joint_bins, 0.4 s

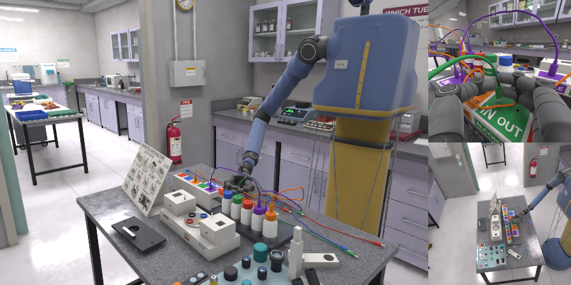R joints -13 41 -25 101 9 13 124, 677 -279 102, 89 46 -6, 46 -89 -4, 2, tips 0 -15 159, 15 5 160, -15 14 161. Torso joints 918. Base. Camera 1669 499 690, -71 -65 -27, -68 74 -1

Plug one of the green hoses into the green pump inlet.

129 127 127 126 127 129 128 0 128 128 128 128 128 128 128 128 128 128 128 128 128
